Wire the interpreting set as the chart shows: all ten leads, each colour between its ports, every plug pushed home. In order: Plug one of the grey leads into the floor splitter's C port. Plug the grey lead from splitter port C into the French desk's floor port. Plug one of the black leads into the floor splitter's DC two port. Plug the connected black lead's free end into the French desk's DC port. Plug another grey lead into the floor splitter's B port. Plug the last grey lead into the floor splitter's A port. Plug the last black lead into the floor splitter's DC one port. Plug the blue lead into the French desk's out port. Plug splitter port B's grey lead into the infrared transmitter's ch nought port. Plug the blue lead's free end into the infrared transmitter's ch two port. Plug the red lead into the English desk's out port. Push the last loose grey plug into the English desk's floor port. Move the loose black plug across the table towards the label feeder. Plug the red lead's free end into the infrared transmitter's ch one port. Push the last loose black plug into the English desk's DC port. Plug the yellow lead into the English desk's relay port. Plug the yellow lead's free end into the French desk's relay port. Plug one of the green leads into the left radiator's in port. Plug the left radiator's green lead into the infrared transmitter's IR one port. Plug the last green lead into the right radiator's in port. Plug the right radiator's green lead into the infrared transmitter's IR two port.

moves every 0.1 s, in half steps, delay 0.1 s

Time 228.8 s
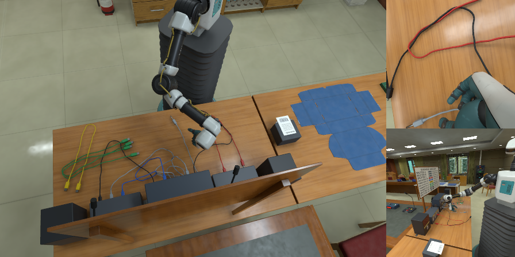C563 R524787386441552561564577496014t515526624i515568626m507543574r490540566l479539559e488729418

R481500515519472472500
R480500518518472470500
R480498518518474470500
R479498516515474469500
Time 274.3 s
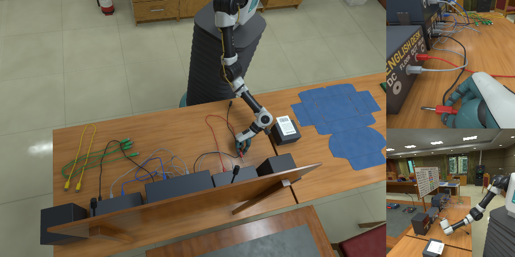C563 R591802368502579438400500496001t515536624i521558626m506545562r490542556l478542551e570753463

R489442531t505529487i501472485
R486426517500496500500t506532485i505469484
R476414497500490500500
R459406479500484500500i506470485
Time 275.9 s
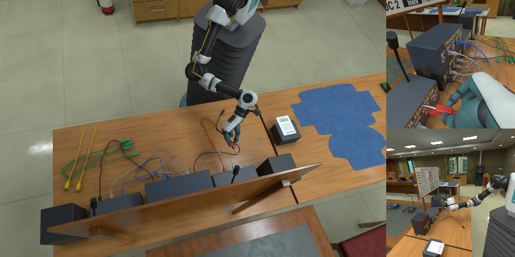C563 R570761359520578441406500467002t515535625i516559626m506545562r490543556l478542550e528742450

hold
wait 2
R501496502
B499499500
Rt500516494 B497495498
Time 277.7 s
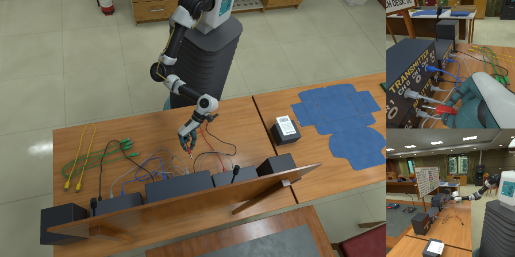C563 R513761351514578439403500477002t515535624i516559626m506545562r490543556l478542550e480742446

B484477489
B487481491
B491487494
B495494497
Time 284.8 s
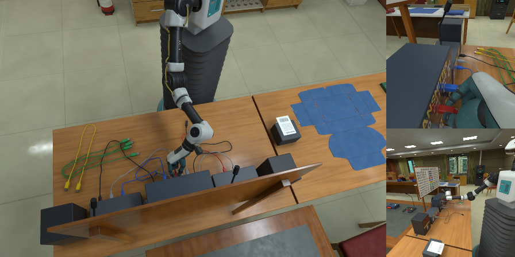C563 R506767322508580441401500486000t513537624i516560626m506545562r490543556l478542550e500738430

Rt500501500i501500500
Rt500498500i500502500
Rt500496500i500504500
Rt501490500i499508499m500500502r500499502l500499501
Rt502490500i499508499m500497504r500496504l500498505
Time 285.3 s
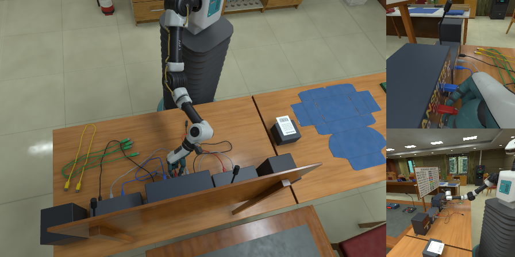C563 R505767322508580441401500486007t512532624i516564626m506545563r490543556l478542551e500738430

Rt502494500i499504499m500500506r500499505l500499504
Ri499500500m500500506r500499503l501498504
Rt501500500i500498500m500500506r500501505l501499504
Rm500499505l501499504
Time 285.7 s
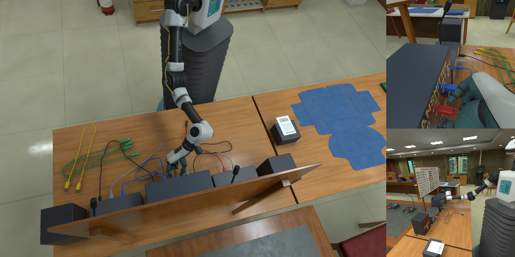C563 R505767322508580441401500486015t514526624i515569625m507544569r490541561l478539555e500738430

hold
Rm500500502r500500502l500500502
Rm500500502
R500492504r500499501
R498478513r500499501
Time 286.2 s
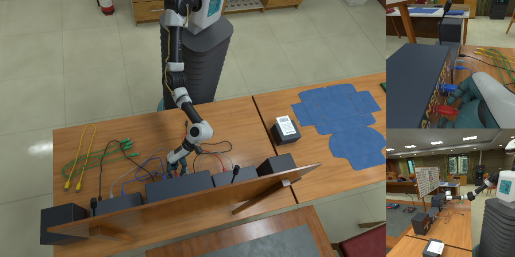C563 R505767322508580441401500486014t515526624i515568625m507543574r490541565l479539560e500738430

R494462526
R488448550
R482444571
R477444592504496500500
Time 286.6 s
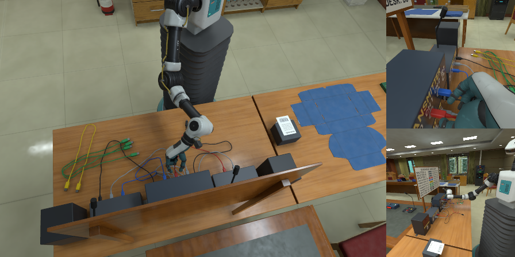C563 R504759330508580440401500486014t515526624i515568625m507543574r490540566l479539560e492740433

R478452601512492500500
R484466588521484505500
R493484563529476507500
R501498536533472507500
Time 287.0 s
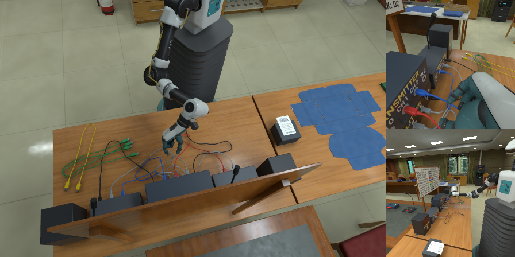C563 R500753346511586450403500477014t515526624i515568625m507543574r490540566l479539560e475739437

R505506522535472506500
R509510516535472506500
R508510514532472505500
R508510514532470505500
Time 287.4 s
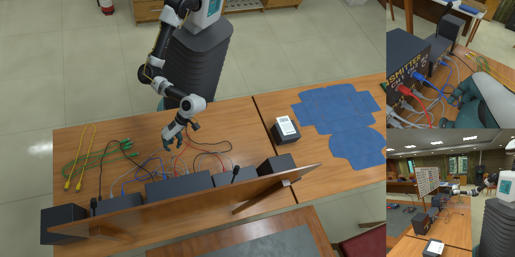C563 R501756350515595473408503460014t515526624i515568625m507543574r490540566l479539560e471735435

R508508514531470503500
R509510516531470503500
R508510514530470502500
R509512516530468502500
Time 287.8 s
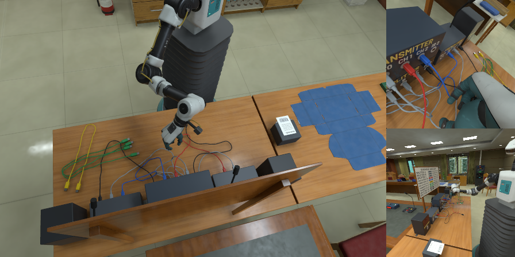C563 R503759353516599496418511444014t515526624i515568625m507543574r490540566l479539560e470732433

R508512514530468500500
R509514516529468498500
R509512516529468498500
R510512515526466497500
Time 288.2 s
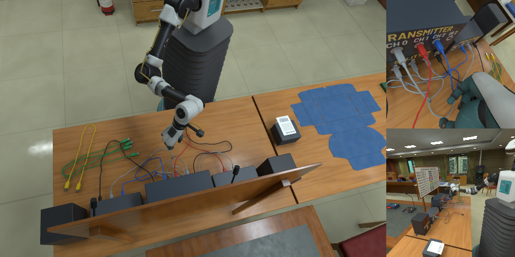C563 R504762357515597518431523432014t515526624i515568625m507543574r490540566l479539560e469730431

R510512515525466496500
R509514516524466494500
R510514518526466493500
R510514518526466493500
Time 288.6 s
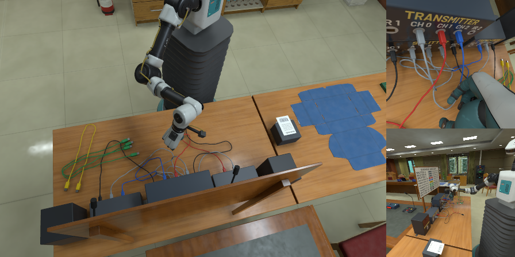C563 R505765360512592537448538423014t515526624i515568625m507543574r490540566l479539560e469728429

R510514518523464492500
R510514518522464490500
R510514518521464488500
R511514519520464487500
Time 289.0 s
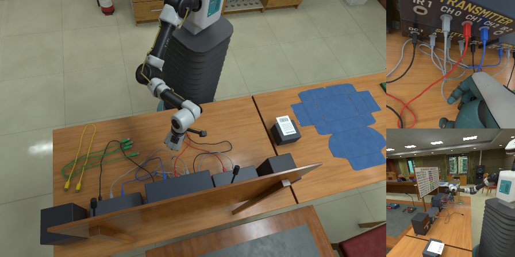C563 R507768364507585553470552420014t515526624i515568625m507543574r490540566l479539560e471728428

R509516520519464485500
R509516520518464483500
R509514520516464484500
R511514519515464482500
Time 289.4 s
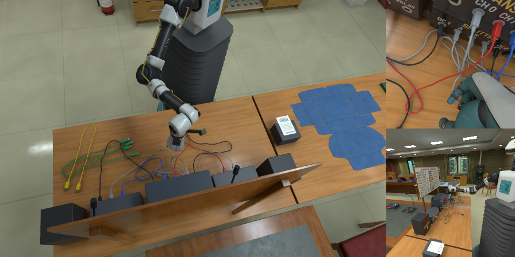C563 R508771368500576565498565424014t515526624i515568625m507543574r490540566l479539560e472728428

R512514521515466481500
R512514521514466479500
R510514522513466477500
R509514520511466478500
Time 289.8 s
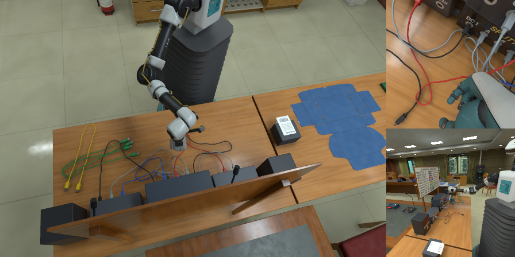C563 R510774372495571570520570431014t515526624i515568625m507543574r490540566l479539560e472728427

R510516522510466476500
R510514522509466475500
R509514525508466473500
R508514523505468472500
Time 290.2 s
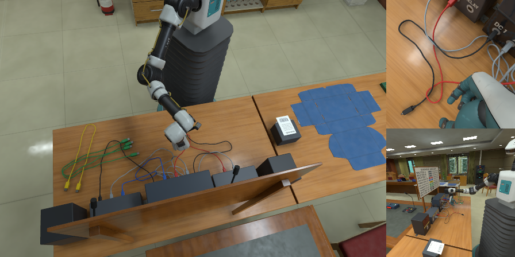C563 R511777375490567573546568443014t515526624i515568625m507543574r490540566l479539560e472728428

R509514525505468472500
R509514525503470471500
R511514524502470470500
R508514523501470468500
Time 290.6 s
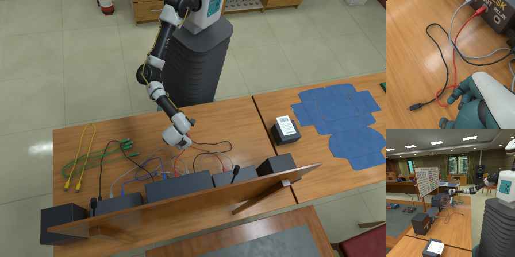C563 R513781380488568572568559457014t515526624i515568625m507543574r490540566l479539560e471728428

R508512523501472468500
R507514526498472467500
R507514526495474466500
R506514524493476467500
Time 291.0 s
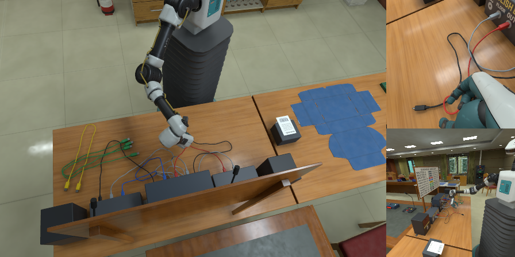C563 R514784384490572569588539472014t515526624i515568625m507543574r490540566l479539560e469729430

R506512524492476465500
R507512526492476465500
R507512526492478464500
R506512524492480465500
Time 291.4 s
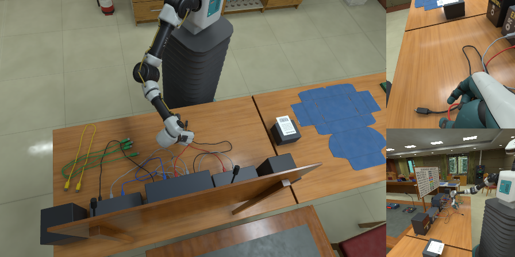C563 R516787388496576565597520484014t515526624i515568625m507543574r490540566l479539560e467729431

R505512522493482467500
R505508518494486476500
R505506513495490482500
hold
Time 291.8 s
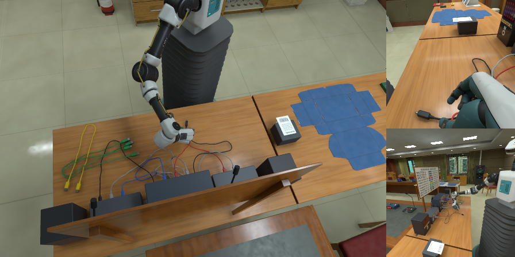C563 R517790391503579561600501494014t515526624i515568625m507543574r490540566l479539560e466729432

R502498504500498496500
hold
hold
hold
R502508520
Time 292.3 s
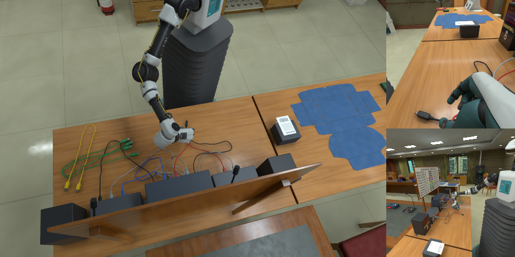C563 R517790391504579561600500494014t515526624i515568625m507543574r490540566l479539560e466729432

R503520539
R502534563
R504540571500502500500
R504546562
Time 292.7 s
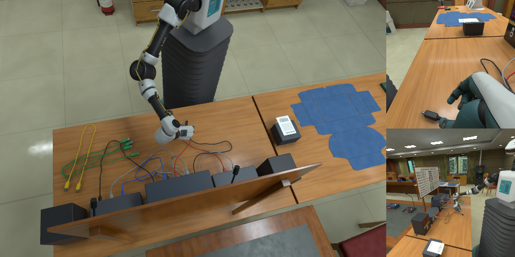C563 R517796400504579561600500494014t515526624i515568625m507543574r490540566l479539560e461731438

R504548541500502500500
R502542517
R502534508
R501520502
